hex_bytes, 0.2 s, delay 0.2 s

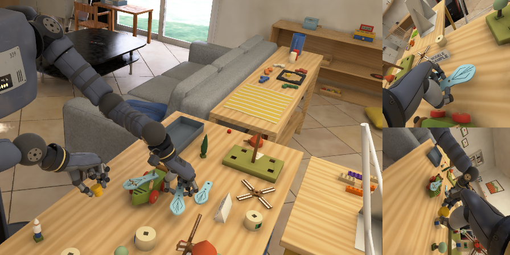R -184 631 757, 40 92 -4, 54 -20 81, 23, tips 15 28 124, 25 67 125, 5 65 125, -10 43 56, -22 42 51. L 44 735 879, -5 100 -3, -100 -5 6, 12, tips 18 -29 106, 18 -65 107, 6 -45 63, -10 -43 56, -22 -41 51. Camera 781, 6 49 87, 99 -11 0

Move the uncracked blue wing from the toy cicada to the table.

7FF800800800800800E9E8008008008008008008008008008008008008008008007FA803884800800800FFF800800800800800800800800800800800800800800800
